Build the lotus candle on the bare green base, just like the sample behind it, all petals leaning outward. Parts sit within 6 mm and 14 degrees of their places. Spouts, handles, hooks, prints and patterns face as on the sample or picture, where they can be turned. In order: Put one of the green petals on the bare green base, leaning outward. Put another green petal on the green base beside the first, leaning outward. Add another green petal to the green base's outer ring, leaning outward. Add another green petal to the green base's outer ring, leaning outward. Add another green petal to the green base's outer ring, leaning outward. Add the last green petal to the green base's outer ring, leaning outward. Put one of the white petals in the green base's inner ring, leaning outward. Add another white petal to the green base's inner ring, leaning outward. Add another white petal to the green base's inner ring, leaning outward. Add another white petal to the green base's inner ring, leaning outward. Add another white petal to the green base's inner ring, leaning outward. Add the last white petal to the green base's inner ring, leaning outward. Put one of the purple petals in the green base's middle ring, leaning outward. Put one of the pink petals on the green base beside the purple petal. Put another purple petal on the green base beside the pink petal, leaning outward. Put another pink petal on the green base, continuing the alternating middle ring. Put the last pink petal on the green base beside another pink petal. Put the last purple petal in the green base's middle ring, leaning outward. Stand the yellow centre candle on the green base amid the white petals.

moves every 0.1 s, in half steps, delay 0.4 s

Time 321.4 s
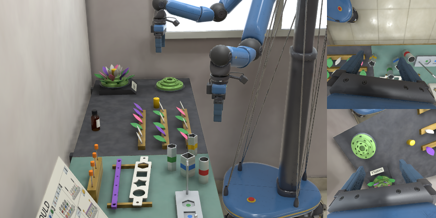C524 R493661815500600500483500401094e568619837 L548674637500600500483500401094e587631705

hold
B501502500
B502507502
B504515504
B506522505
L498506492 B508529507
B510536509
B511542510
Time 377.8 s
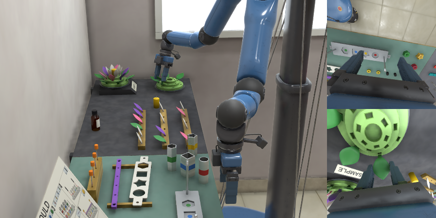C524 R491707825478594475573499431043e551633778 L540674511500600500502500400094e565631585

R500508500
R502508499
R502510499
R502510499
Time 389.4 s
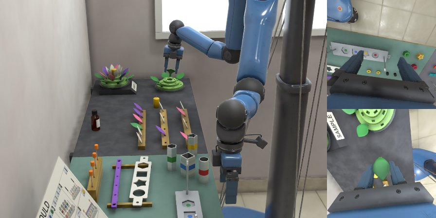C524 R506685798488599506599512497043e573645745 L540674511500600500502500400094e565631585

R504574514495488496500
R503560501
R502538499
R500518500
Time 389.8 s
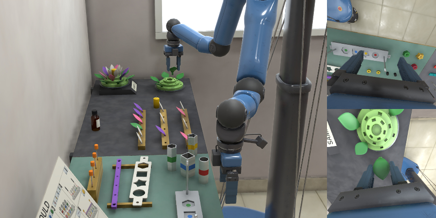C524 R510692819500600495597501522043e561642761 L540674511500600500502500400094e565631585

hold
hold
R500504500503500501500
R500510500504502502500
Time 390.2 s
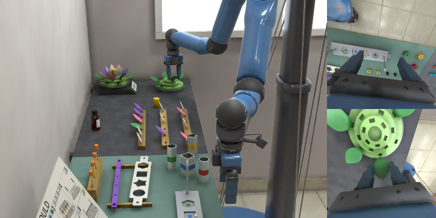C524 R510705821503600493596499527043e560641764 L540674511500600500502500400094e565631585

R500512500
R500512500
R501512502
R501512502502500499500
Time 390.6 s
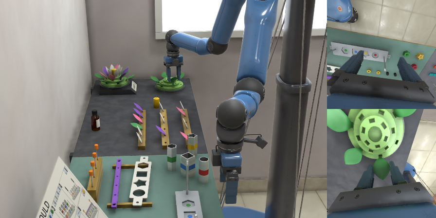C524 R510706821502600494596499527043e560641763 L540674511500600500502500400094e565631585

R500512500
R500510500
R500512500
R500516500
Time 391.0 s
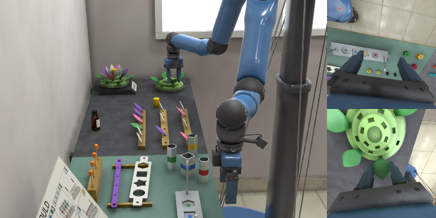C524 R510709821501600495596500527043e560641763 L540674511500600500502500400094e565631585

R500518500500500500500
R498514501
R499514503
R499518503501500502500
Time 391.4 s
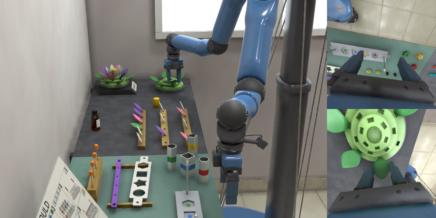C524 R510710821501600496596500527043e560641763 L540674511500600500502500400094e565631585

R499520503
R499522503502502499500
R499520503505502501500
R499518503509500504500
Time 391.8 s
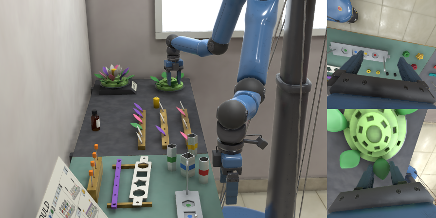C524 R510711821501600497596500527043e560641763 L540674511500600500502500400094e565631585

R498512504511500503500
R499510503511500503500
R499508503508500502500
R499508505
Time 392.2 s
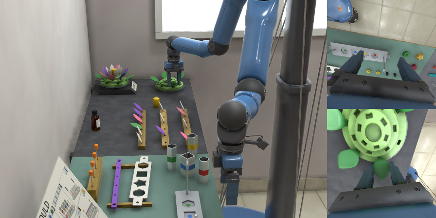C524 R511713820500600499596500526043e561641761 L540674510500600500502500400094e565631585

hold
hold
R500508500511500503500
R501508497520500507510
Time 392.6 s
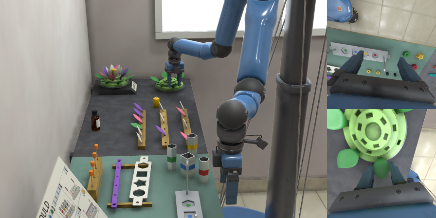C524 R511713820499600506596500526043e564643757 L540674511500600500502500400094e565631585

R501506497515500505500
R502504499507500503500
hold
hold
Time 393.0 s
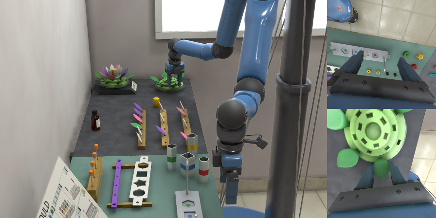C524 R511714819497599512596500526043e565643756 L540674511500600500502500400094e565631585

hold
hold
hold
R500482500
R500460500500500500504
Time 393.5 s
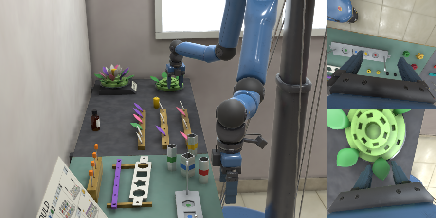C524 R511714819495598517596500526053e568644752 L540674511500600500502500400094e565631585

R500432500
R498412497
R492410486501510502500
R484420470503520501500
R469442439504532502500
